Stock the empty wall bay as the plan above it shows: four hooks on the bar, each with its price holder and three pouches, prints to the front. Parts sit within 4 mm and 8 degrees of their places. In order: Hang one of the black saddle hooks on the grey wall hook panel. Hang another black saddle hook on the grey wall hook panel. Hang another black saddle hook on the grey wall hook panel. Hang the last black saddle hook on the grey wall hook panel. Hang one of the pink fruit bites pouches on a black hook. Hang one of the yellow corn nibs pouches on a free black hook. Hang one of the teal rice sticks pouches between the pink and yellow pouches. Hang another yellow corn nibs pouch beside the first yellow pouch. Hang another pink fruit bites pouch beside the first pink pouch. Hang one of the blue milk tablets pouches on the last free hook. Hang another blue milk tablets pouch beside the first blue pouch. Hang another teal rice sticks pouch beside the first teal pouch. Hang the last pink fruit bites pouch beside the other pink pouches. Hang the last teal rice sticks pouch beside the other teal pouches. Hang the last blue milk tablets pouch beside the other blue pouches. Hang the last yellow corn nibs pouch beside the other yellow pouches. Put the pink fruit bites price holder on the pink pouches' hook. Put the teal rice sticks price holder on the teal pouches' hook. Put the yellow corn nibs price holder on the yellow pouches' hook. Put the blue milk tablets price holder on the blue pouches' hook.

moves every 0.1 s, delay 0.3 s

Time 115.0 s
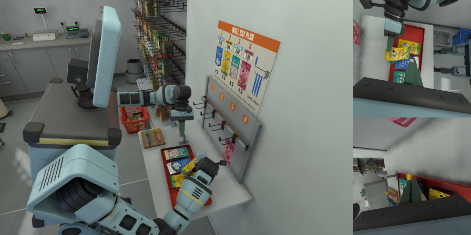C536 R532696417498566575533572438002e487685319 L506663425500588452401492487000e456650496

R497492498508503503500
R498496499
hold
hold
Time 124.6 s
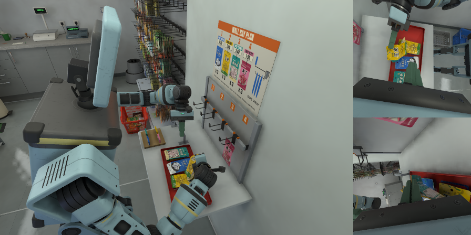C536 R530690415499550587523585452002e480690315 L506663425500588452401492487000e456650496

hold
hold
hold
hold
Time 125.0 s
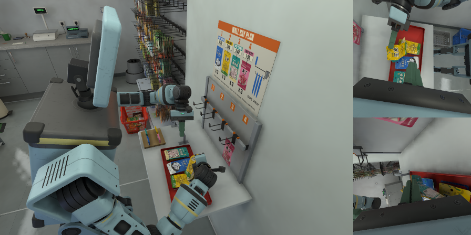C536 R530690415499550587523585452002e480690315 L506663425500588452401492487000e456650496

hold
hold
hold
hold
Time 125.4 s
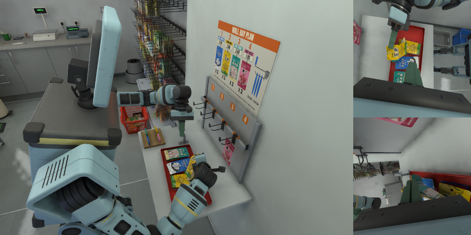C536 R530690415499550587523585452002e480690315 L506663425500588452401492487000e456650496

hold
hold
hold
R500497499499502500500
R499494498498504501500
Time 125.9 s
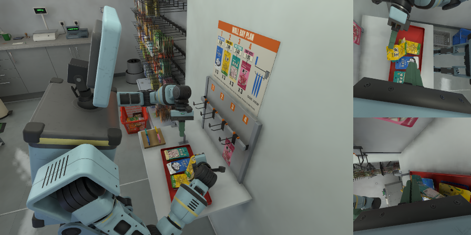C536 R530690415499550587523585452002e480690315 L506663425500588452401492487000e456650496

R498490494497507502500
R498487490496510502500
R497485484495512503500
R496485480495513503500
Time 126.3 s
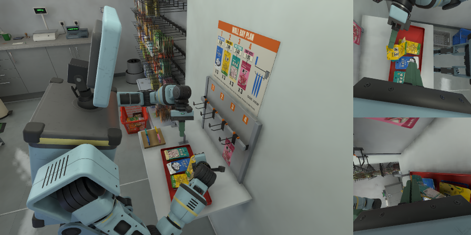C536 R530689415501550586522584451002e480690315 L506663425500588452401492487000e456650496

R495487478495514503500
R495490476496513502500e491503490
R494494474497512502500e489504489 L502502498500500499500
R494496474497511501500e488503486 L503505496500499498500
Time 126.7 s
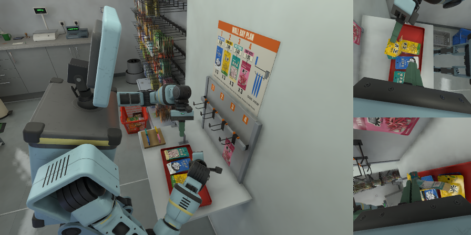C536 R528683408514557581509581442002e478690311 L506663425500588452401492487000e456650496

R494497474498510501500e488502485 L505509493500499497500
R495497473498509501500e487501483 L508512490500498496500
R494500473499509501500e485502483 L510516487499498495500
R495500473499509500500e483502482 L511517485499498495500
